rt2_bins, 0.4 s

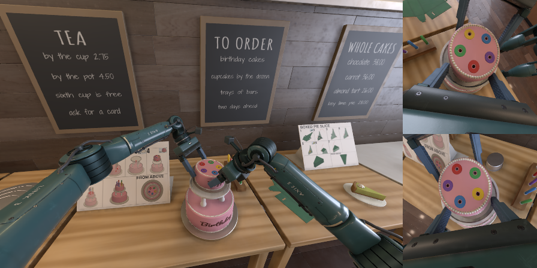R 527 25 223, 33 52 -79, 86 -52 2, 91. L 567 110 224, -23 -57 -79, -93 36 1, 90. Base. Camera 121 17 575, 90 17 -40, 19 -98 0

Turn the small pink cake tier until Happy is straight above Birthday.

0 125 131 128 128 129 106 50 132 127 128 127 129 105 53 128 128 128
